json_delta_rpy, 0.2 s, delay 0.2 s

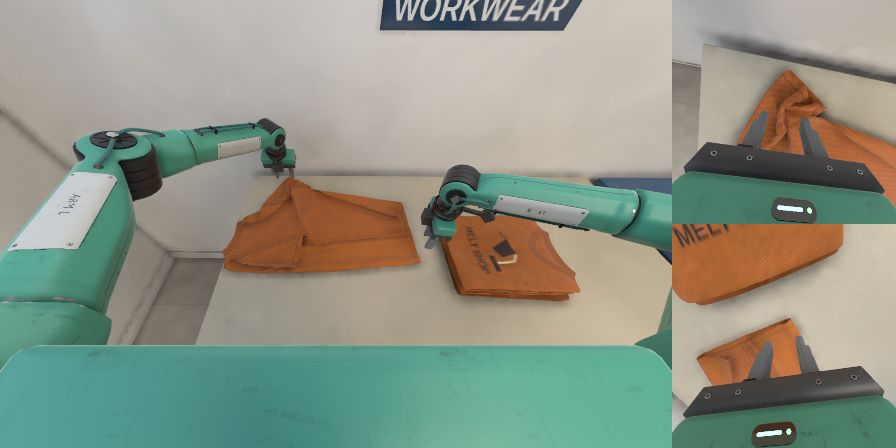R 491 -272 121, -1 0 -100, -99 17 1, 34. L 806 197 93, 25 0 -97, 0 -100 0, 47. Base. Head 0 53. Camera 131 -1 670, 60 0 -80, 0 -100 0

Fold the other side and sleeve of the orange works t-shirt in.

{"right": {"position": {"x": 30.2, "y": 9.9, "z": -5.9}, "rotation": {"roll": 0.0, "pitch": 0.0, "yaw": -2.5}}, "left": {"position": {"x": 9.2, "y": 0.7, "z": 0.2}, "rotation": {"roll": 0.0, "pitch": -3.4, "yaw": 0.0}, "grip": 0.47}}
